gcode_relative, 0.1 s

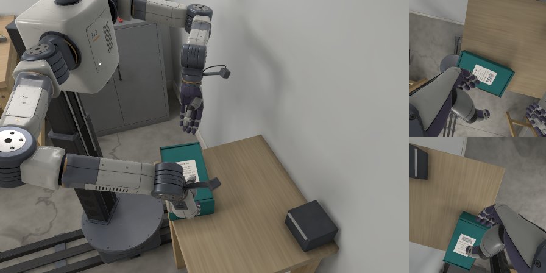R 509 -371 222, 1 85 -52, 17 -51 -84, 63, tips 15 8 125, 21 85 126, 4 86 125, -13 86 122, -27 88 109. L 453 -169 281, -12 -80 -59, -9 -58 81, 62, tips 15 -8 124, 21 -85 125, 4 -85 125, -13 -86 122, -28 -88 109. Base. Camera 638 -912 989, -13 70 -70, 98 18 0

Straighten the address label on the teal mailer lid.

M2
